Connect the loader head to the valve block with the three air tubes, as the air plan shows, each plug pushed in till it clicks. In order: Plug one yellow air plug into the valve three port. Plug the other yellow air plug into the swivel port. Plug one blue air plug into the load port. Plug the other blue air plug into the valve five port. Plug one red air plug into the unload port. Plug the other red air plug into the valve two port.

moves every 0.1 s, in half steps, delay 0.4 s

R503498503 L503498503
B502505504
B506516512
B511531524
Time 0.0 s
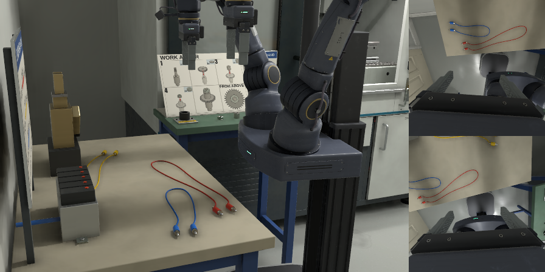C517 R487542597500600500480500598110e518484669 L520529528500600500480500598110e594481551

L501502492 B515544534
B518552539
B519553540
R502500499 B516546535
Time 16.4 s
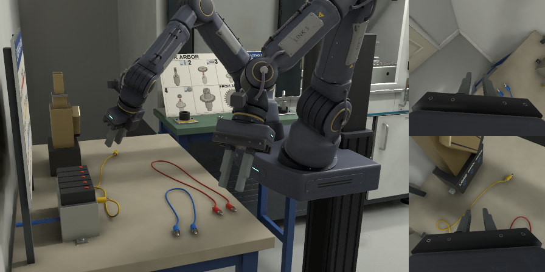C517 R432596568459586530560501580027e493499602 L515582452476587456412500548025e583482507

R484504592500540500500
R486506588500538500500
R488512581500538500500
R490518574500538500500
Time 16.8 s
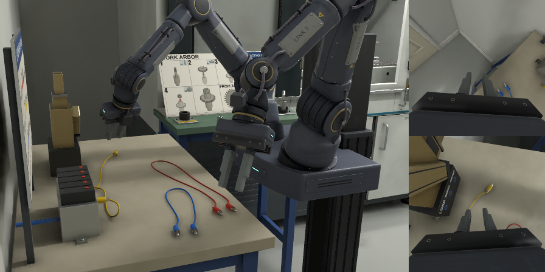C517 R429596587469587539579501561027e491498608 L515582452476587456412500548025e583482507

R493528559500536500500
R497536544500532500500e470530504
R500536526500526500500e472530500
R501530514500518500500
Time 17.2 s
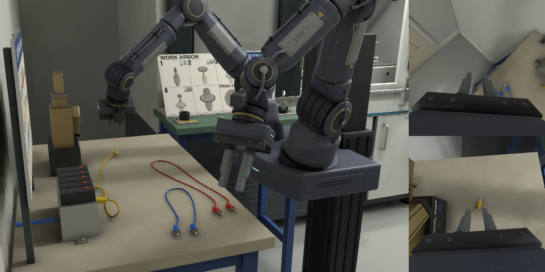C517 R426598604481587546593501537027e488499613 L515582452476587456412500548025e583482507

R501518504500510500500
R501508502
hold
hold
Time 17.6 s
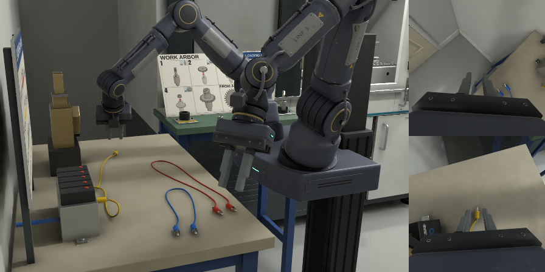C517 R425605612491587549599500517027e483504614 L515582452476587456412500548025e583482507

R502510499500496500500
R500524497500492500500
R500542497500490500500
R499548498500492500500
R500542500
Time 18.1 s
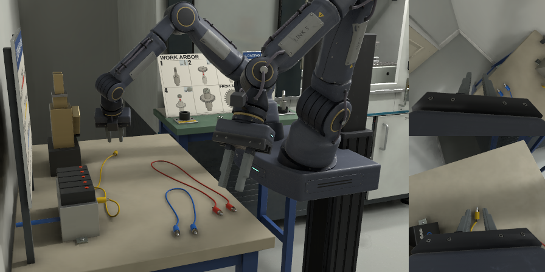C517 R425607612493587550599500514027e481506613 L515582452476587456412500548025e583482507

R500530500
R501514502
R501504502
hold
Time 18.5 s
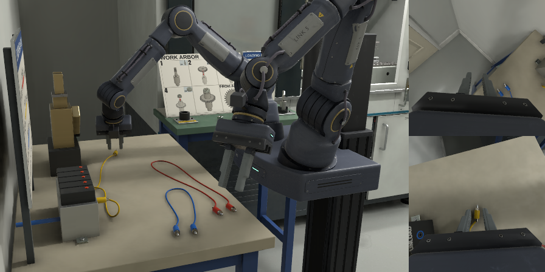C517 R424615611490586549598500519027e479509611 L515582452476587456412500548025e583482507

R501498502500500500473
hold
hold
hold
hold
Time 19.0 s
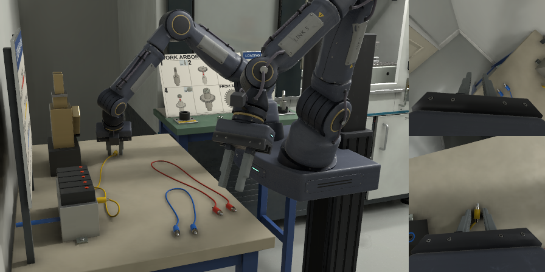C517 R424619611490586549598500520027e477512610 L515582452476587456412500548025e583482507

hold
hold
hold
hold
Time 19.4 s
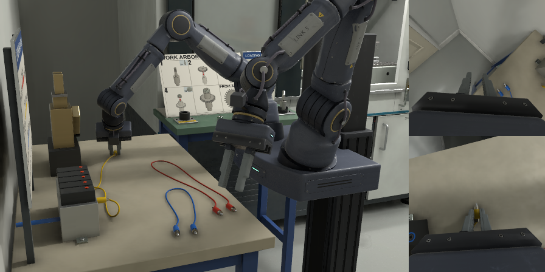C517 R424619611490586549598500520013e478512610 L515582452476587456412500548025e583482507

R503500503
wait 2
R503486503498496501500
R501468502498494501500
R498440501500488500500
R499424498502482499500
R499428496500472500500
R499446493500466500500
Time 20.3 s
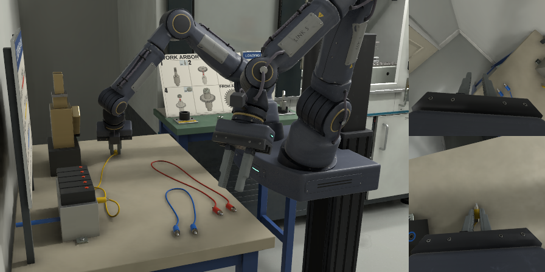C517 R424617611489587549598500522013e478511610 L515582452476587456412500548025e583482507

R500470490500462500500
R497488487500462500500
R499496486500462500500e508488517
R500498487500462500500
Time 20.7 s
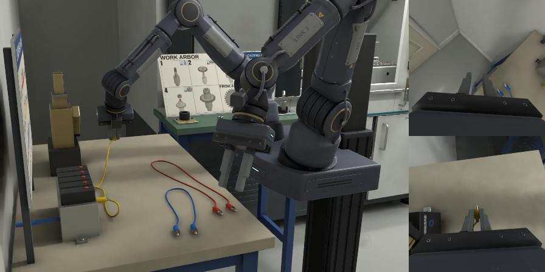C517 R424604611482587547593500536013e484502614 L515582452476587456412500548025e583482507

R500498487500462500500
R500498487500462500500
R500498487500462500500
R500498487500462500500
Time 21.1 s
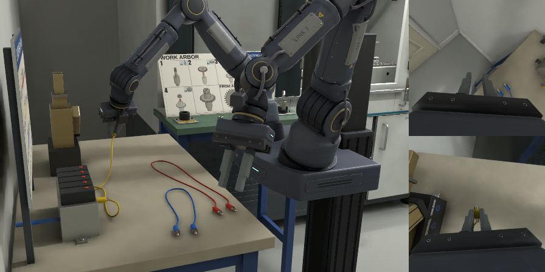C517 R423601607470586540580500560013e488498618 L515582452476587456412500548025e583482507

R500498487498462501500
R502498486498462501500
R502496486500462500500
R503496485500462500500
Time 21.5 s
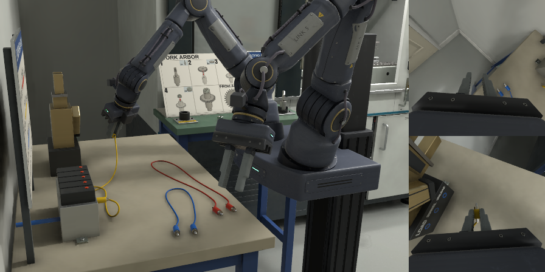C517 R423601605460586531561500579013e490495621 L515582452476587456412500548025e583482507

R502498486500462500500
R502498486500464500500
R502498486500462500500
R503498485500462500500
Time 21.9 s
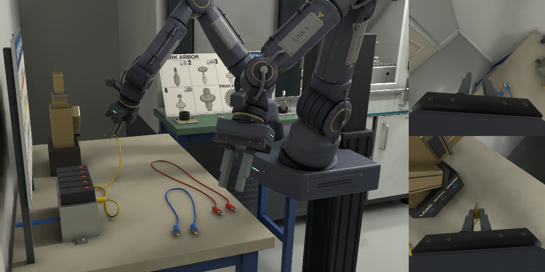C517 R423600601453586519537500593013e492493625 L515582452476587456412500548025e583482507

R503498485500462500500
R500500484500462500500
R491506482497462500500
R481516479497462500500
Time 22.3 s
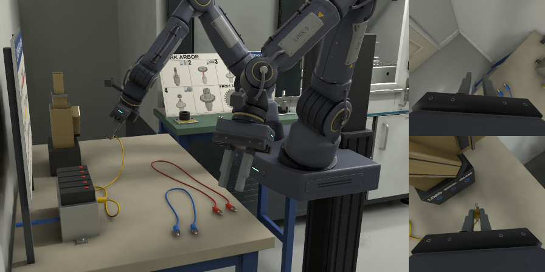C517 R423600598450586506511500599013e493492629 L515582452476587456412500548025e583482507

R468528477500466500500
R460534478500470500500
R464532480500480500500
R474522490498488501500
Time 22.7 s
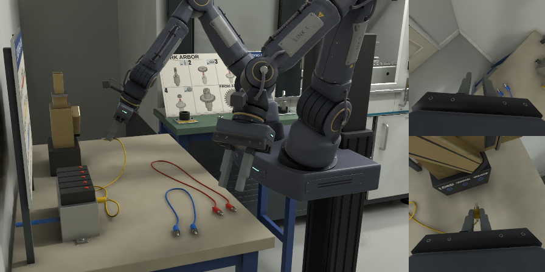C517 R422601594450586492484500599013e492493633 L515582452476587456412500548025e583482507

R488508494
R497502500500498500500
hold
hold
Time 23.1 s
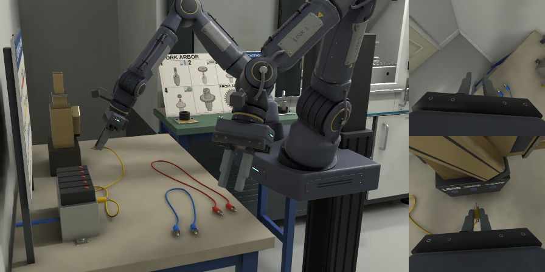C517 R415607590453587484467500594013e484500636 L515582452476587456412500548025e583482507

R500498500
R497498500500498500500
R491498495
R481500492
R476500489
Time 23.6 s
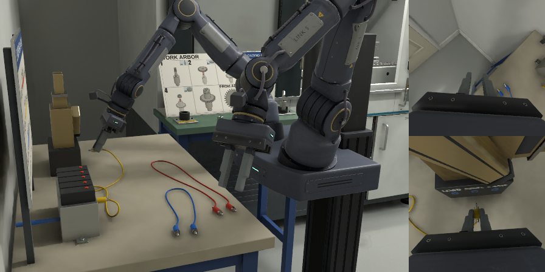C517 R413609589453587482464500593013e482502636 L515582452476587456412500548025e583482507

R474498490
R479498493
R485498497
R488498494
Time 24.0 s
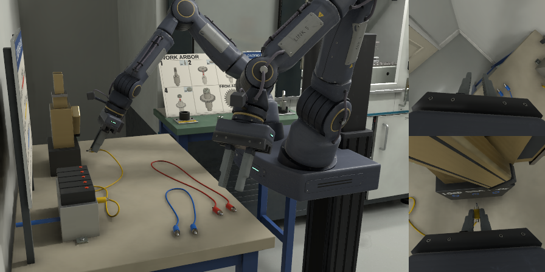C517 R411609588454587482464500593013e480504637 L515582452476587456412500548025e583482507

R488498494
R486498496
R483498495
R482498494
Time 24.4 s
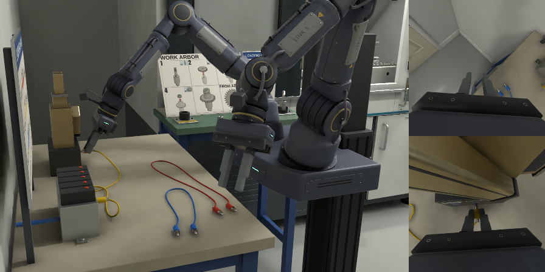C517 R406609587454587482464500593013e478507637 L515582452476587456412500548025e583482507

R482498494
R486498496
hold
hold
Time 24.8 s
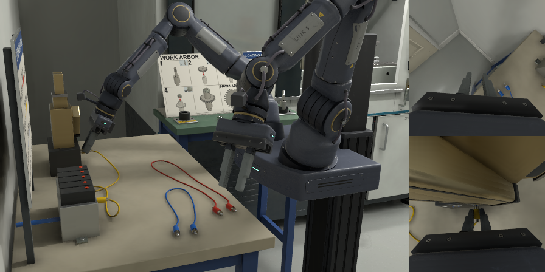C517 R405609586454587482464500593013e477508637 L515582452476587456412500548025e583482506

R494496499
R500496503
R502494506
R505494506
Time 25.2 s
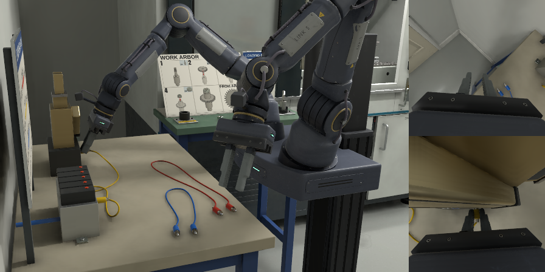C517 R404609586455588483464500593013e476509637 L515582452476587456412500548025e583482506

R505494506500500503500
Re501498504
hold
hold
